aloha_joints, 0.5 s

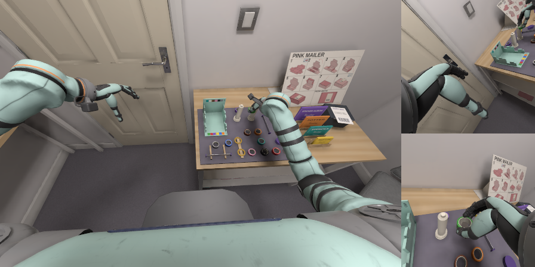R joints 20 28 -8 108 38 -97 103, 533 -287 945, 31 31 -90, 70 -71 0, 28, tips 13 19 104, 20 57 104, 5 62 106. L joints 36 77 -23 130 91 -74 61, 424 220 1098, 3 -19 -98, -93 36 -10, 81, tips 13 10 103, 18 -89 104, 3 -90 105. Torso joints 318. Base. Camera 93 -4 1434, 53 -4 -84, -6 -100 0
[0.633, 1.344, -0.394, 2.272, 1.596, -1.291, 1.070, 1.00, 0.013, 0.010, 0.103, 0.018, -0.089, 0.104, 0.003, -0.090, 0.105, 0.355, 0.495, -0.143, 1.878, 0.655, -1.692, 1.798, 0.34, 0.013, 0.019, 0.104, 0.020, 0.057, 0.104, 0.005, 0.062, 0.106, 0.318, 0.000, 0.000, 0.000]

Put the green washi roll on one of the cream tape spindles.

[0.632, 1.345, -0.393, 2.273, 1.596, -1.289, 1.069, 1.00, 0.013, 0.010, 0.103, 0.018, -0.089, 0.104, 0.003, -0.090, 0.105, 0.422, 0.451, -0.167, 1.832, 0.635, -1.725, 1.818, 0.16, 0.013, 0.029, 0.102, 0.019, 0.056, 0.104, 0.005, 0.053, 0.103, 0.318, 0.000, 0.000, 0.000]
